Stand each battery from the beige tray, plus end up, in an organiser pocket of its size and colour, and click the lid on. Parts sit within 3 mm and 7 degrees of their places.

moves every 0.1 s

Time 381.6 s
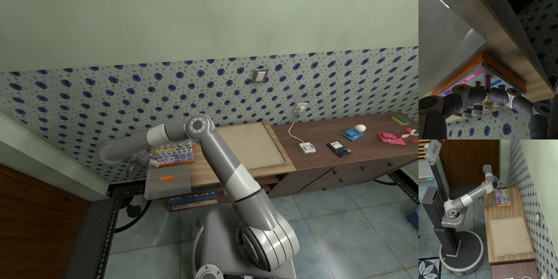C551 R419685360530586540420500560003t500485658i530616664m500511660r470619662e493599340

R500500499488500510500e526510517
R501501500488501510500
R501504501488501509500
R501505501489500508500
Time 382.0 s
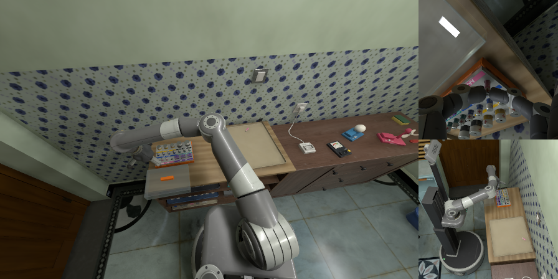C551 R418686359517596523420500560003t500485658i530616664m500511660r470619662e504603347

R501505501490500507500
R501502501494500505500
hold
hold
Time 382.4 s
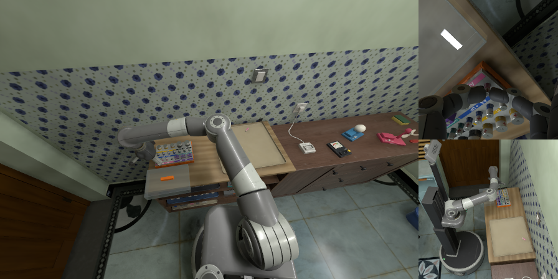C551 R418687359510598514420500560003t500485658i530616664m500511660r470619662e509607350

hold
Ri500503497m500499500
Rt500501500i500501499
Rt500499500i500501500m500501500r500501500
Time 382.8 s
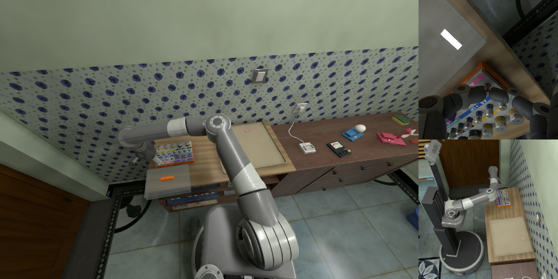C551 R418687359510598514420500560003t500485658i530615665m500511660r470619662e509607350

Rt500497500m500502500r500501500
Rt500496500m500504500
Ri500505496m500505500r500502498
Ri500507495r500504497
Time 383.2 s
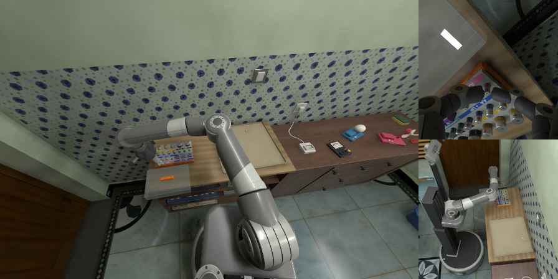C551 R418687359510598514420500560011t500482658i530618663m500515660r470618663e509607350

Ri500507494m500502500
R500498500
R501489500500501500500i500503497r500503497
R504479502500503500500i500505496
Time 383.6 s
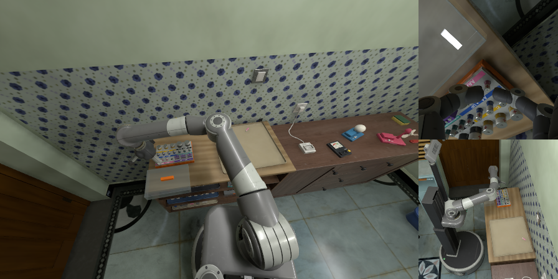C551 R419685359511598514420500560012t500481658i530621661m500516660r470623658e510605349

R515481507499509501500e516489503
R526489512498515502500i500503497r500501499e526491506
R531496516498518502500e530491506
R531499515498518502500
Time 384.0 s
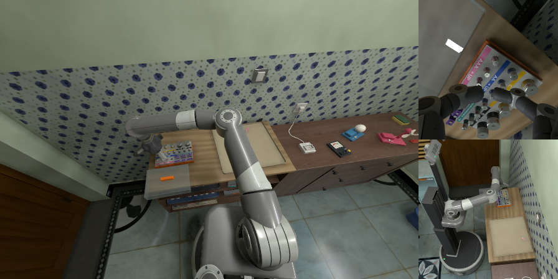C551 R430679365510599510436499577012t500481658i530625657m500516660r470624657e519600351

R530500514498518503500
R531500514499518503500
R532500515499518502500
R532500515499518502500e531497502
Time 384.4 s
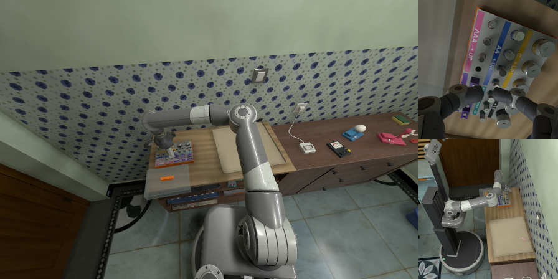C551 R443679371508600506460498592012t500481658i530625657m500517660r470625657e533597353

R531500515499519503500
R532500515499519503500
R532500514500518502500
R531500514500518502500
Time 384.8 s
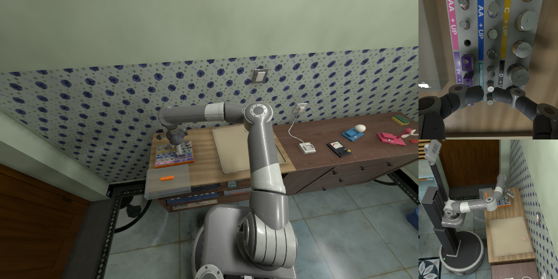C551 R457680378505600504488497599012t500481658i530625657m500516660r470625657e547594352

R531500515500518503500e530497496
R532500515500518503500
R531500514501518503500
R531500514501518502500
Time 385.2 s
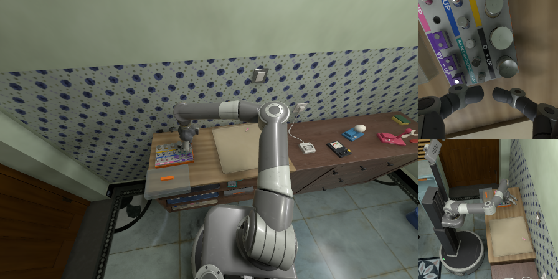C551 R471680384501600504516496599012t500481658i530625657m500516660r470625657e560592350

R531501514501518502500
R531501515501518502500e526496491
R532501514502518502500e526497491
R532500514502518502500e524495490
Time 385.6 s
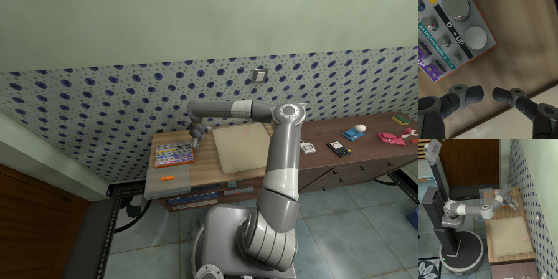C551 R485680390499600506543495590012t500481658i530625657m500516660r470625657e571590346

R531501514502518502500e522494489
R531502514502518502500e521495489
R531501514502519502500e519494489
R531501514502519502500e518494489
